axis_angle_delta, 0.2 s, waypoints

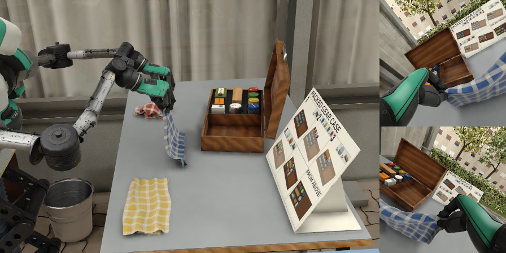R 602 49 1055, 26 15 -95, 96 -2 26, 0, tips 14 37 126, 23 48 125, 7 48 125, -10 43 56, -22 42 51. L 606 272 1006, 25 -13 -96, -97 -5 -25, 0, tips 14 -39 125, 25 -48 125, 6 -49 125, -10 -43 56, -22 -42 51. Base. Camera 621 -1340 1702, 4 89 -46, 100 -6 -3

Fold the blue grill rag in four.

right position: -1.5 0.1 -0.3; rotation: -0.29 0.90 0.34 0.1; thumb: 0.3 2.0 -0.7; index: -0.2 -0.8 -0.3; middle: -0.1 -0.7 -0.3; ring: 0.0 0.0 0.0; little: 0.0 0.0 0.0
left position: -1.4 0.1 -0.3; rotation: -0.77 0.16 0.62 0.3; gripper: 0.1; thumb: 0.3 -1.7 -0.6; index: -0.3 0.8 -0.3; middle: -0.1 0.7 -0.4; ring: 0.0 0.0 0.0; little: 0.0 0.0 0.0
base: 0.0 0.0 0.0
